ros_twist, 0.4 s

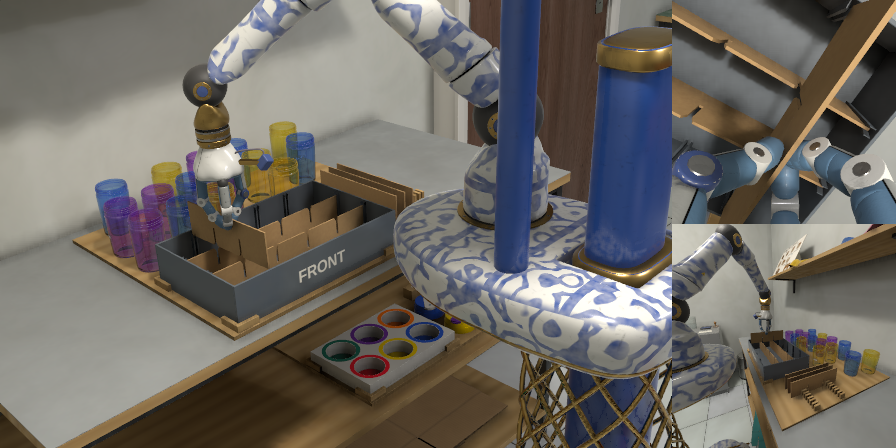R 448 298 153, -3 -2 -100, 0 100 -2, 0, tips 0 -8 147, 5 4 146, -6 4 145. Base. Camera -712 1104 803, 66 -61 -43, -70 -72 -5

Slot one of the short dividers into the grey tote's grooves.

twist: {linear: {x: -0.008, y: 0.000, z: -0.022}, angular: {x: 0.01, y: -0.07, z: 0.00}}
gripper: {position: 0.018}
thumb: {thumb_x: 0.000, thumb_y: 0.000, thumb_z: 0.000}
index: {index_x: 0.003, index_y: 0.000, index_z: 0.003}
middle: {middle_x: 0.000, middle_y: 0.000, middle_z: 0.000}
cmd_vel: {linear: {x: 0.000, y: 0.000}, angular: {z: 0.000}}
